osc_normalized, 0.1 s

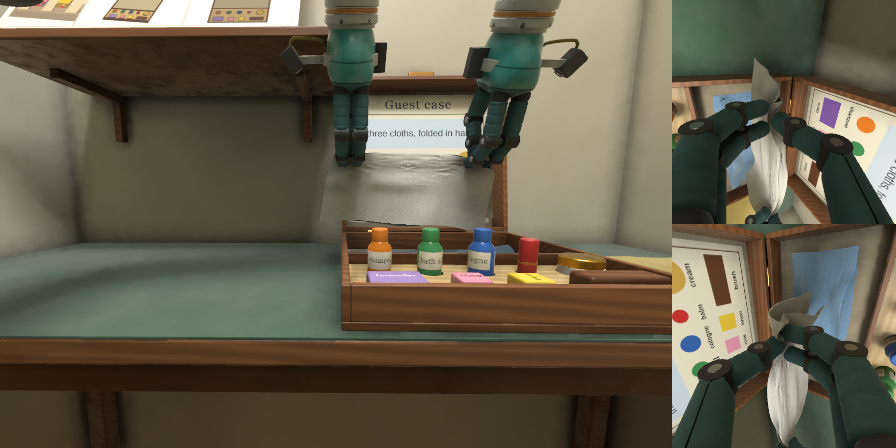R 582 -202 165, 52 -1 -85, -85 0 -52, 0, tips 0 -8 143, 12 6 144, -12 7 145. L 593 -20 175, 51 -1 -86, 86 0 51, 0, tips 0 -4 143, 12 -22 145, -12 -21 146. Base. Head 0 7. Camera 181 0 116, 99 0 -12, 0 -100 0

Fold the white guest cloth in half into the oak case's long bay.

[0.048, -0.060, -0.009, 0.001, -0.024, 0.001, 1.00, 0.000, 0.000, 0.000, 0.000, 0.000, 0.000, 0.000, 0.000, 0.000, 0.048, -0.061, -0.008, 0.000, -0.014, 0.001, 1.00, 0.000, 0.000, 0.000, 0.000, 0.000, 0.000, 0.000, 0.000, 0.000, 0.000, 0.000, 0.000, 0.000, 0.000]
